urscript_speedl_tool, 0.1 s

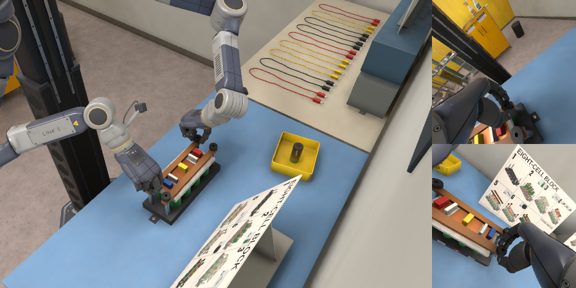R -138 778 566, 1 100 0, 81 -1 -58, 16, tips 12 30 124, 24 61 125, 7 61 125, -10 43 56, -22 42 51. L -16 778 748, 0 100 0, 80 0 -59, 16, tips 17 -30 124, 24 -63 125, 6 -60 125, -10 -43 56, -22 -42 51. Base. Camera 889, 4 73 68, 100 -5 0

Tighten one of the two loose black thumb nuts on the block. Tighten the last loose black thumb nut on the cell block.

speedl(in_tool([0.000, 0.000, 0.000, 0.00, 0.00, 0.00]), a=5) # right
rq_move(251) # right
set_thumb([-0.029, -0.060, 0.025]) # right
set_index([0.006, 0.035, 0.016]) # right
set_middle([0.003, 0.029, 0.012]) # right
set_ring([0.000, 0.000, 0.000]) # right
set_little([0.000, 0.000, 0.000]) # right
speedl(in_tool([0.000, 0.000, 0.000, 0.00, 0.00, 0.00]), a=5) # left
rq_move(252) # left
set_thumb([0.004, 0.065, 0.025]) # left
set_index([0.009, -0.035, 0.012]) # left
set_middle([0.000, -0.025, 0.013]) # left
set_ring([0.000, 0.000, 0.000]) # left
set_little([0.000, 0.000, 0.000]) # left
set_base([0.000, 0.000, 0.00])
